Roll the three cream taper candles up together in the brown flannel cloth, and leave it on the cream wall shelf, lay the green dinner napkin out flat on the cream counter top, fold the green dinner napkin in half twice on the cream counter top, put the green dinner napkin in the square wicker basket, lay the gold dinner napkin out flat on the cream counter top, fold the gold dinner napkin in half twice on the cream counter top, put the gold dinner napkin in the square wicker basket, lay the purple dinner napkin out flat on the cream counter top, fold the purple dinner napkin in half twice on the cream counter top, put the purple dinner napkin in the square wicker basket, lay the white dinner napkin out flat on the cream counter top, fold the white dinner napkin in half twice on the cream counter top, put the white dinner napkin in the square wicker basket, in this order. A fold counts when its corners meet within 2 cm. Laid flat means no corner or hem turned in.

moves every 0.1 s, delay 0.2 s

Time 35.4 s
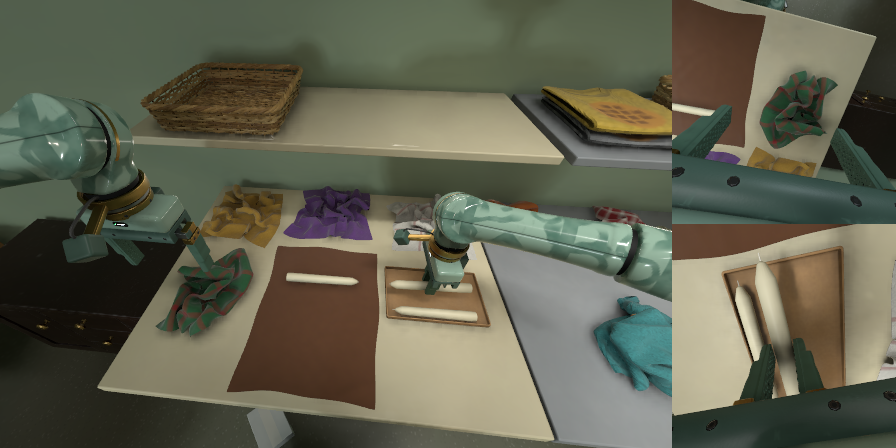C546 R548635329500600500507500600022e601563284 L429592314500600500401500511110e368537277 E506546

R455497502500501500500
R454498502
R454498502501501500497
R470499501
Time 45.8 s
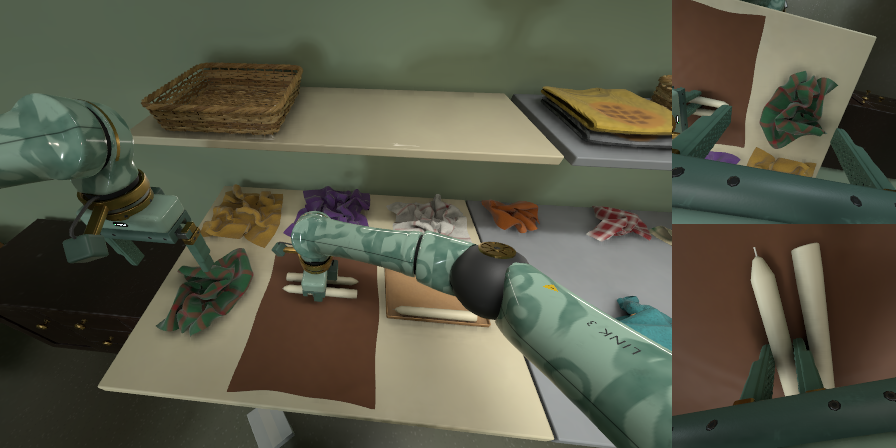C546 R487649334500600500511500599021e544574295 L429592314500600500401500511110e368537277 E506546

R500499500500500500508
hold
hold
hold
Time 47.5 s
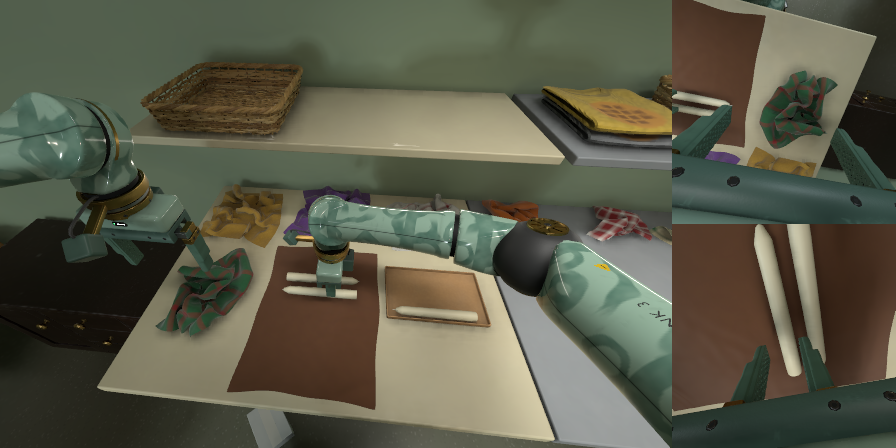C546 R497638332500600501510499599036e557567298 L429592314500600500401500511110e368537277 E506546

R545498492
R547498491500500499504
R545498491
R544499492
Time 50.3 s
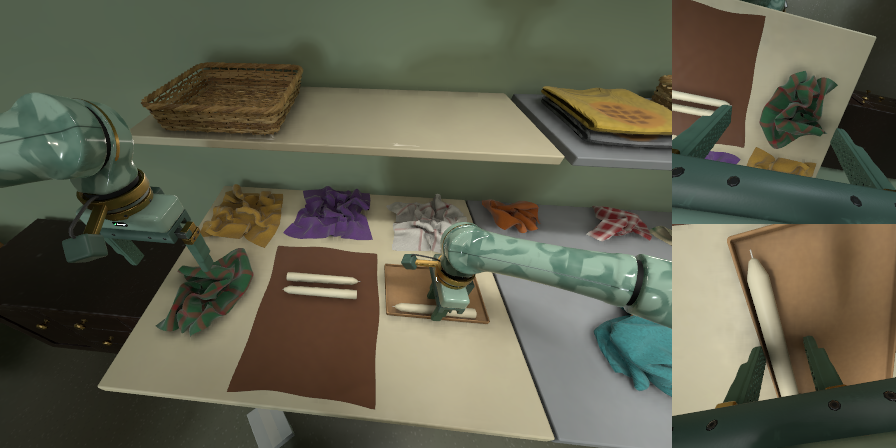C546 R554646322500600500511500599043e606569278 L429592314500600500401500511110e368537277 E506546

R501503503
R501504502
R501505502
R501507502
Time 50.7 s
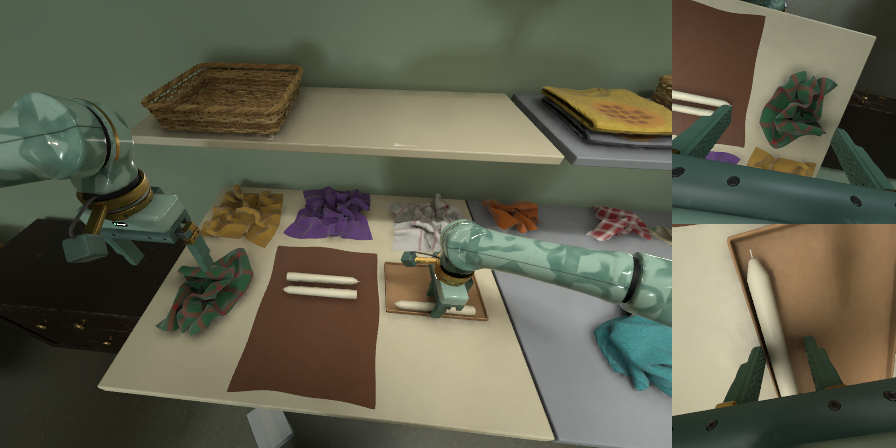C546 R554646324499600499510501599043e605569279 L429592315500600500401500511110e368537277 E506546

hold
R501508502
hold
hold
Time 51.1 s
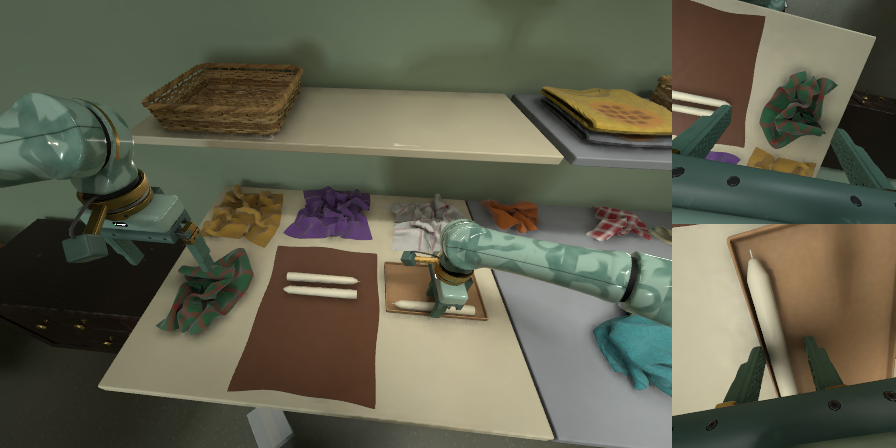C546 R554647324499600499510501599044e605569279 L429592315500600500401500511110e368537278 E506546

R501505501
R501503500
R501500500
R501498500
R501498501
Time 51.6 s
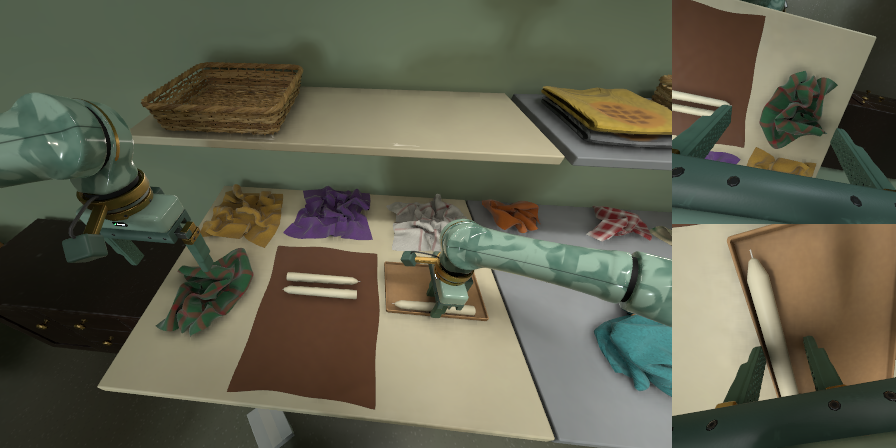C546 R554646324500600499511501599043e605569279 L429592314500600500401500511110e368537277 E506546

R500498502
R500499503
R500499504
R500500505
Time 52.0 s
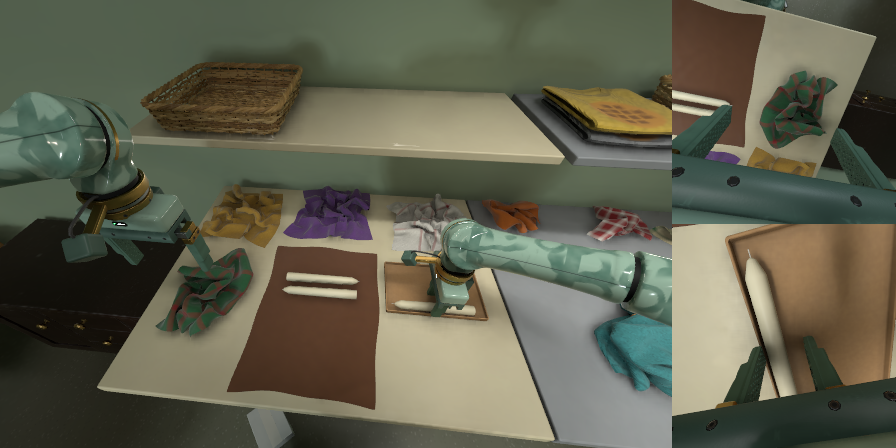C546 R554646324500600500511500599043e605568278 L429592314500600500401500511110e368537277 E506546

R501500506
R501500506
R500499505
R500500504
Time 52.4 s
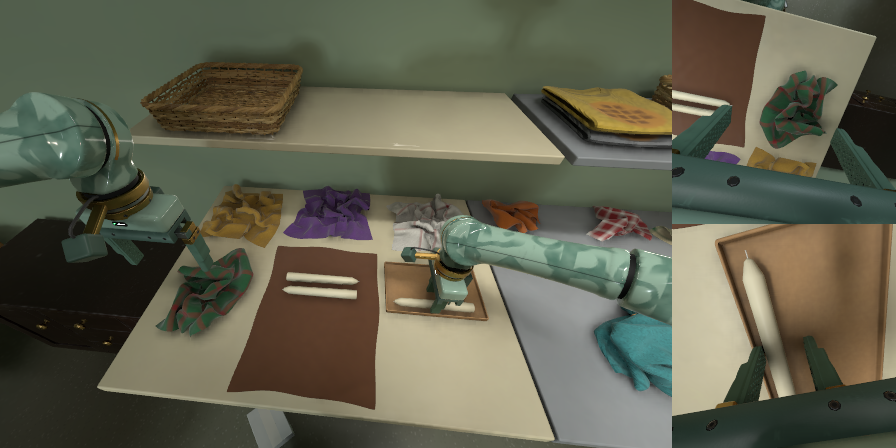C546 R554646327500600500511500599043e604569279 L429592314500600500401500511110e368537277 E506546

R500500503
R500501502
R500502501
R501504500
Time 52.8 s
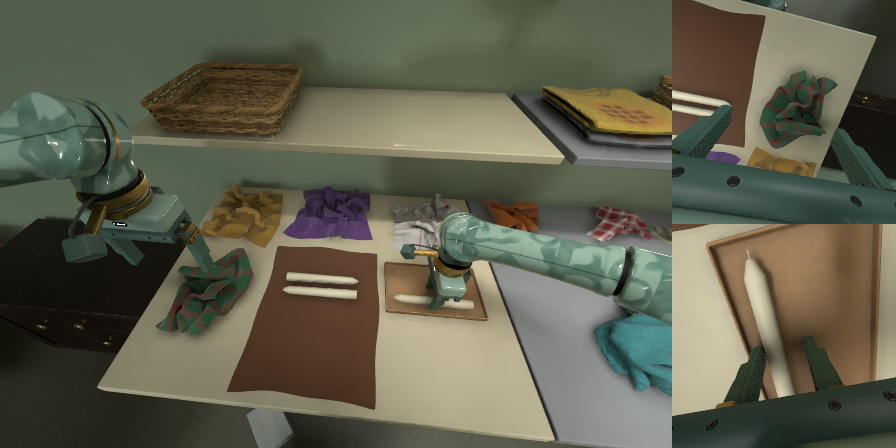C546 R554646328500600500511500599043e603569280 L429592314500600500401500511110e368537277 E506546

R501505500
R500504500
R499503499
hold
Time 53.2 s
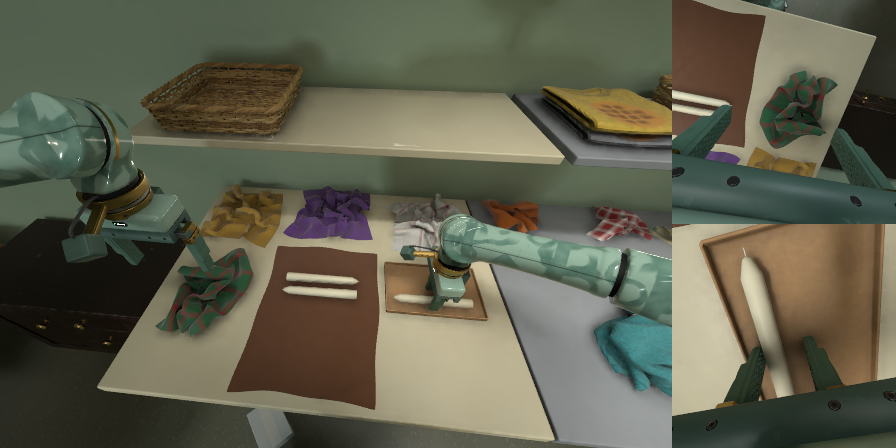C546 R555648329500600500511500599043e602569280 L429592314500600500401500511110e368537277 E506546

R500501499
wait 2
R500500497499500500496
R500500495
R500500495500500500496
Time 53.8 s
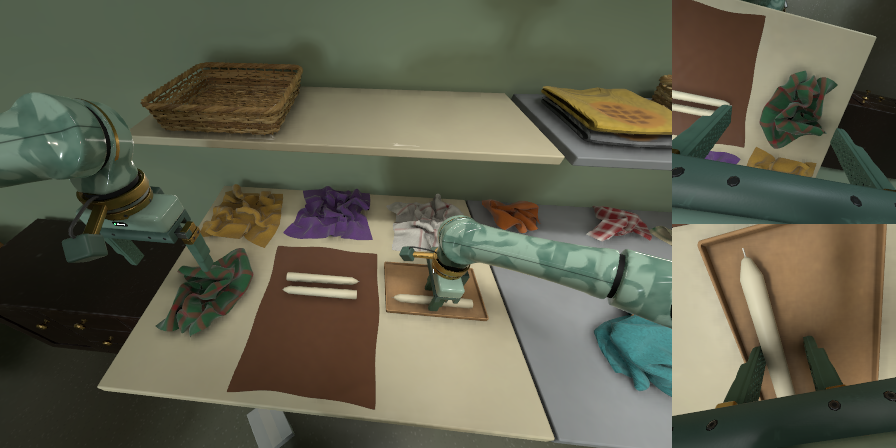C546 R555648329500600500511500599043e602570280 L429592314500600500401500511110e368537277 E506546

R500500495
R500500496500500500496
hold
R500500499500500500496
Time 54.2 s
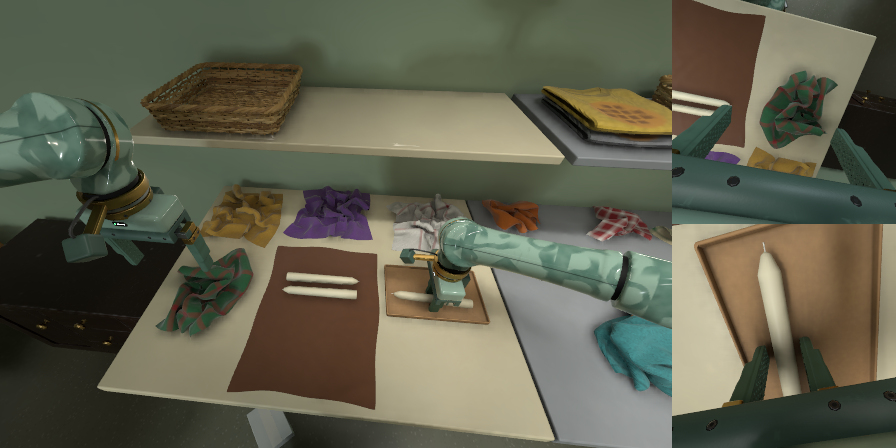C546 R554648327500600500511500599035e603570279 L429592314500600500401500511110e368537277 E506546

hold
R500500500500500500496
hold
R500500500500500500496
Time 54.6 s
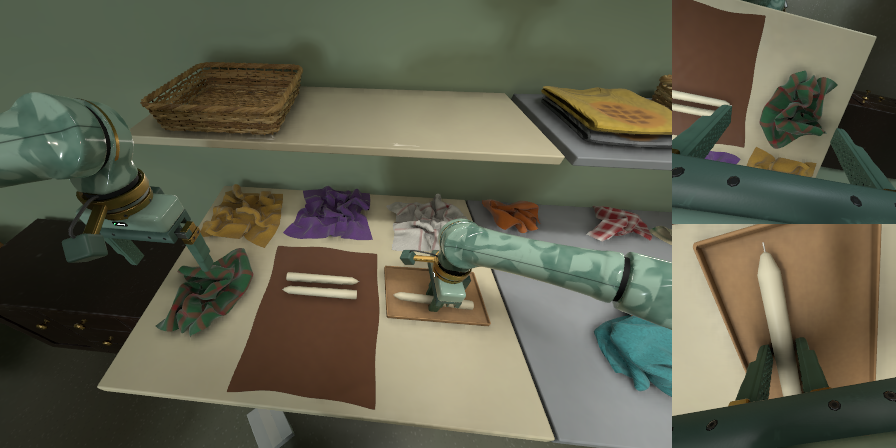C546 R554648326500600500511500599027e603570279 L429592314500600500401500511110e368537277 E506546

hold
R500500499500500500496
hold
R500500499500500500496
hold
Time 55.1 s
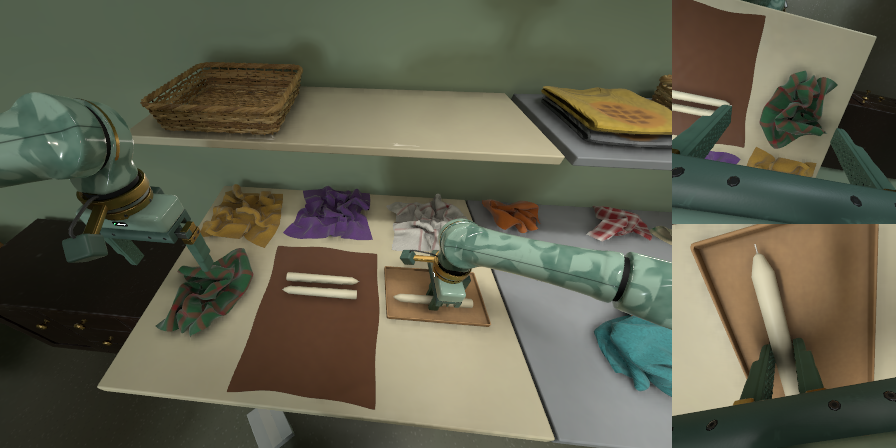C546 R554648326500600500511500599021e603570279 L429592314500600500401500511110e368537277 E506546

hold
R499497500
R499493500
R498489499
R498486499
R497484499
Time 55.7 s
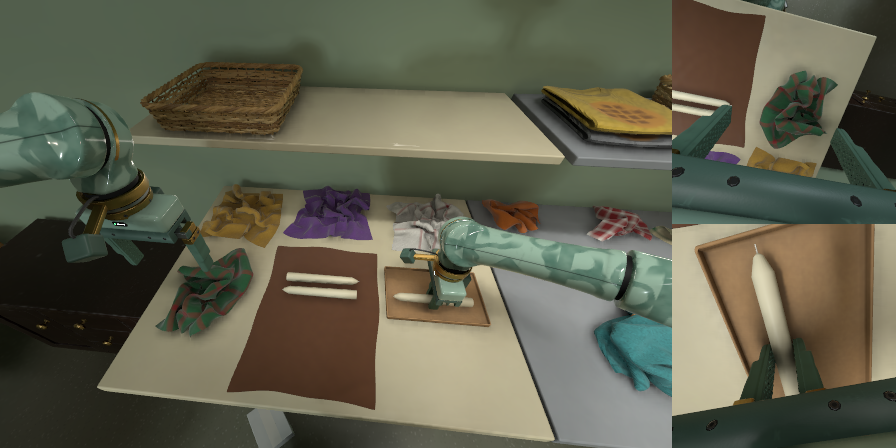C546 R554646326500600500511500599021e604569279 L429592314500600500401500511110e368537277 E506546

R497484499
R496487498
R495490499
R491495498
